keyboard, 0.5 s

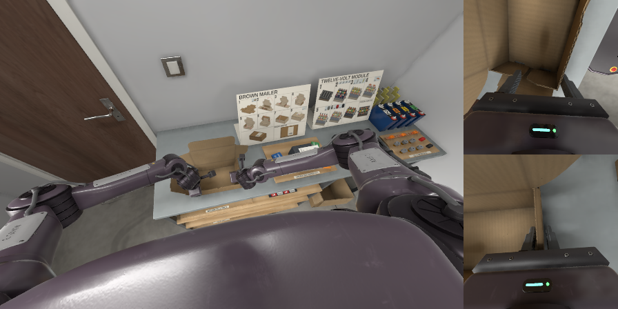R 37 753 354, -11 84 52, 98 1 20, 20. L -169 721 270, -6 97 23, 27 24 -93, 80. Base. Head -12 58. Camera 778, 0 85 53, 100 0 0

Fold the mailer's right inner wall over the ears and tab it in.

R> d1 r13 s1 x3 L> x1
